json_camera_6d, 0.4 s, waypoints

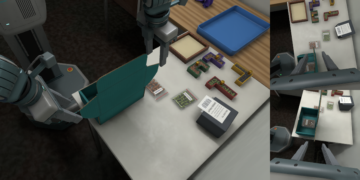R -193 62 581, 25 33 91, 62 67 -41, 60. L 75 -120 687, 8 47 88, 62 66 -42, 60. Base. Camera 747, 6 -57 -82
{"right": {"position": [-0.193, 0.062, 0.581], "rotation": [0.743, -0.668, 0.041, 0.621, 0.665, -0.415], "gripper": 0.060}, "left": {"position": [0.075, -0.120, 0.687], "rotation": [0.779, -0.579, 0.240, 0.622, 0.663, -0.417], "gripper": 0.060}, "base": [0.000, 0.000, 0.000]}

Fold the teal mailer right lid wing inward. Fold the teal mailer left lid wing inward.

{"right": {"position": [-0.185, 0.073, 0.622], "rotation": [0.743, -0.668, 0.041, 0.621, 0.665, -0.414], "gripper": 0.022}, "left": {"position": [0.077, -0.103, 0.727], "rotation": [0.780, -0.579, 0.237, 0.620, 0.665, -0.415], "gripper": 0.019}, "base": [0.000, 0.000, 0.000]}
